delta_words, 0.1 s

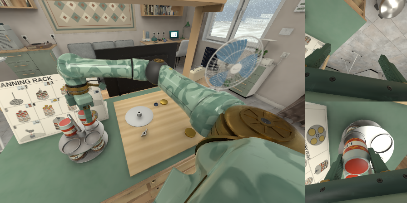R -291 337 314, -11 99 -12, 73 0 -69, 54. L -459 180 -124, -33 90 27, -61 1 -79, 110. Base. Head -52 39. Camera 489, 0 63 78, 100 0 0

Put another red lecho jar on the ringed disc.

R down 9 away 1 close 13 L right 0 B500500500
